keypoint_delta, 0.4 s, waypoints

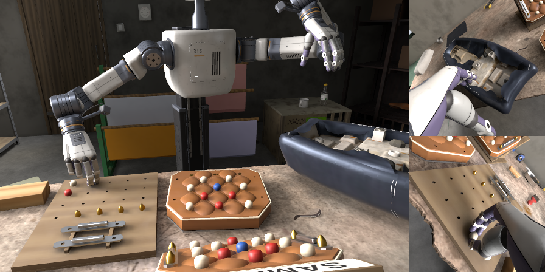R -331 403 720, 0 100 0, 53 0 -85, 12, tips 15 32 125, 24 58 126, 6 59 125, -10 40 66, -21 39 59. L 343 126 912, 0 100 0, -38 0 92, 96, tips 15 12 123, 21 -106 124, 4 -106 125, -13 -107 122, -28 -104 102. Base. Camera 436, -1 36 93, 100 2 0

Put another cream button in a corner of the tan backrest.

R504472500505500491493500510t501508498i499496499m500496499r500500496l501500497 L500500500
